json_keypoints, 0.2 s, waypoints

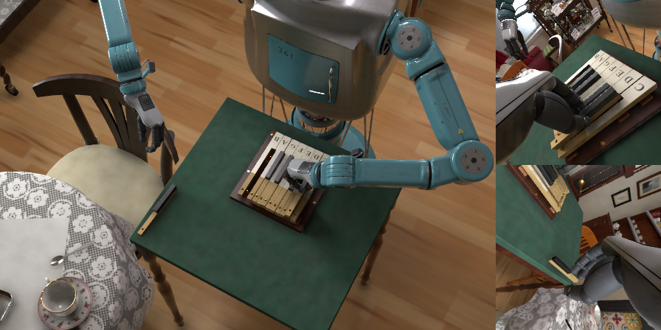R 477 -266 922, 41 -3 -91, 32 94 11, 22, tips 15 28 124, 21 65 125, 4 65 125. L 374 128 869, -5 1 -100, 3 100 1, 7, tips 15 -35 125, 21 -57 126, 4 -57 125. Base. Camera 1110 453 2406, -41 -27 -87, -49 87 -4
{"right": {"points": [428.1, -262.4, 1031.4, 470.5, -285.7, 919.6, 484.0, -245.9, 924.4], "thumb": [15.0, 27.9, 124.3], "index": [20.9, 65.4, 125.2], "middle": [4.0, 65.0, 125.3]}, "left": {"points": [379.6, 126.2, 989.1, 374.2, 141.1, 869.3, 373.5, 113.9, 869.1], "thumb": [14.9, -35.1, 125.0], "index": [20.9, -57.4, 125.8], "middle": [4.1, -57.2, 125.3]}, "base": [0.0, 0.0, 0.000]}

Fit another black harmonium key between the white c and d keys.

{"right": {"points": [428.3, -262.6, 1031.4, 470.7, -285.9, 919.6, 484.2, -246.2, 924.4], "thumb": [15.1, 27.9, 124.3], "index": [20.8, 65.4, 125.2], "middle": [4.1, 65.0, 125.3]}, "left": {"points": [374.0, 126.2, 985.2, 372.7, 137.5, 865.3, 372.2, 117.5, 865.1], "thumb": [15.2, -50.4, 120.0], "index": [20.3, -50.7, 123.7], "middle": [4.5, -50.3, 122.3]}}
